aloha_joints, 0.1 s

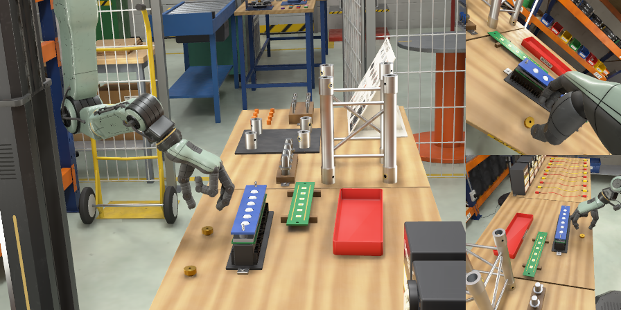R joints 49 -15 121 26 -80 -45, 381 -193 84, 0 0 -100, 100 -5 0, 49, tips 19 22 148, 31 90 150, 8 91 150, -13 50 74. Torso joints 741. Camera 616 -1909 736, -9 95 -30, 100 8 -6
[0.861, -0.256, 2.115, 0.461, -1.396, -0.787, 0.43, 0.019, 0.022, 0.148, 0.031, 0.090, 0.150, 0.008, 0.091, 0.150, -0.013, 0.050, 0.074, 0.741]

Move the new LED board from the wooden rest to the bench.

[0.757, -0.224, 2.188, 0.402, -1.446, -0.645, 0.58, 0.019, 0.012, 0.148, 0.031, 0.100, 0.150, 0.008, 0.101, 0.150, -0.013, 0.048, 0.079, 0.741]
